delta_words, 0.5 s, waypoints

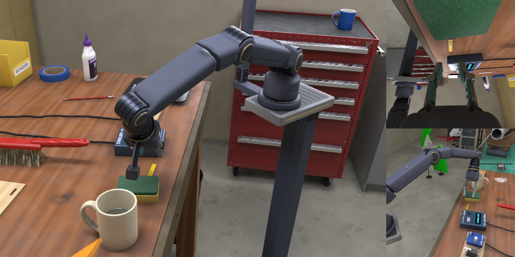R -87 522 796, 7 79 61, -99 0 11, 36. Camera 604, 2 50 87, 100 -3 0

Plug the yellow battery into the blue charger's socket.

R left 1 down 65 away 6 tipaway 1 cw 2
